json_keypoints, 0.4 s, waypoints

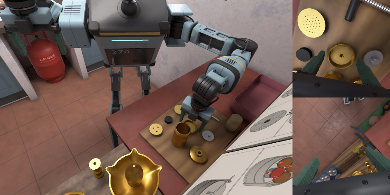R 411 -283 323, 0 0 -100, 0 100 0, 110. L 543 233 45, 1 -1 -100, 66 75 0, 76. Base. Camera 911 -22 628, -67 11 -74, 11 99 5
{"right": {"points": [410.5, -282.9, 443.0, 410.6, -347.9, 323.0, 410.6, -217.9, 323.0]}, "left": {"points": [542.0, 234.0, 164.7, 574.5, 268.6, 44.6, 511.2, 196.6, 44.9]}, "base": [0.0, 0.0, 0.000]}

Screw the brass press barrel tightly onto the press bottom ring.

{"right": {"points": [410.4, -283.0, 443.0, 410.5, -348.0, 323.1, 410.5, -218.0, 323.0]}, "left": {"points": [553.4, 222.3, 252.3, 571.8, 265.7, 132.0, 537.5, 176.3, 132.6]}, "base": [0.0, 0.1, 0.000]}
